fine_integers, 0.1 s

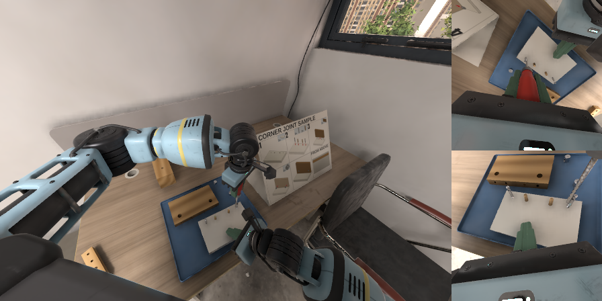R 392 51 37, 30 66 -69, 92 -40 1, 0. L 487 51 149, 1 2 -100, -91 42 0, 27. Base. Camera 190 20 580, 73 18 -65, 23 -97 0
39216,5125,3735,-21294,-14049,-9247,0,48742,5107,14900,-16757,26326,132,2676,0,0,0

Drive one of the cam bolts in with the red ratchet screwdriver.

39202,4988,2857,-21465,-14108,-9015,0,48866,5239,14916,-22218,21846,150,21,2,4,1
